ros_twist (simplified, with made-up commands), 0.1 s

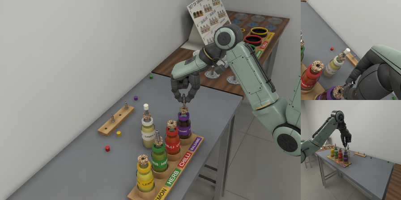R 451 37 216, 2 1 -100, 90 44 3, 0, tips 19 42 148, 22 68 150, 8 54 76, -13 52 67. Base. Camera -27 702 810, 56 -58 -59, -75 -66 -6

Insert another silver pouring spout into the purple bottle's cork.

twist: {linear: {x: 0.001, y: 0.005, z: -0.015}, angular: {x: 0.03, y: -0.03, z: 0.00}}
gripper: {position: 0.000}
thumb: {thumb_x: 0.012, thumb_y: 0.001, thumb_z: 0.003}
index: {index_x: 0.000, index_y: 0.000, index_z: 0.000}
middle: {middle_x: 0.000, middle_y: 0.000, middle_z: 0.000}
ring: {ring_x: 0.000, ring_y: 0.000, ring_z: 0.000}
cmd_vel: {linear: {x: 0.000, y: 0.000}, angular: {z: 0.00}}
